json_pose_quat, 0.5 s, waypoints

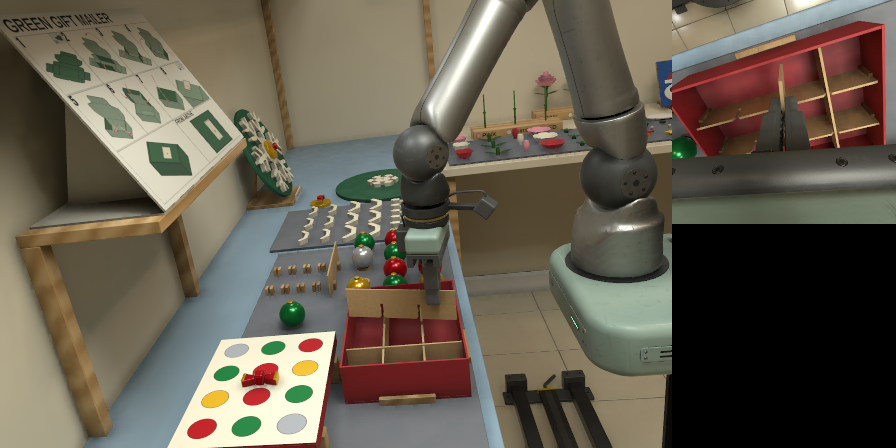R 365 174 118, 0 0 -100, 21 98 0, 2. Base. Camera 384 972 551, 13 -93 -35, -99 -8 -14
{"arm": {"position": [0.365, 0.174, 0.118], "rotation": [0.002, 0.108, 0.994, 0.000], "gripper": 0.002}, "base": [0.000, 0.000, 0.000]}

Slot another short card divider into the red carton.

{"arm": {"position": [0.363, 0.164, 0.106], "rotation": [0.002, 0.017, 1.000, -0.002], "gripper": 0.000}}
